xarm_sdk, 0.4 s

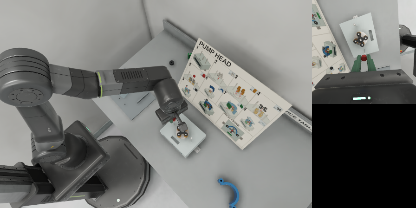R 489 -264 161, 0 0 -100, -98 21 0, 17. Camera 347 -483 941, 16 37 -91, 72 -68 -15
arm.set_servo_cartesian([489.2, -263.8, 161.1, 179.8, 0.2, -102.2])
arm.set_gripper_position(130)

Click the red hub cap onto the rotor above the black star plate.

arm.set_servo_cartesian([487.8, -308.3, 141.3, 180.0, -0.1, -104.5])
arm.set_gripper_position(2)
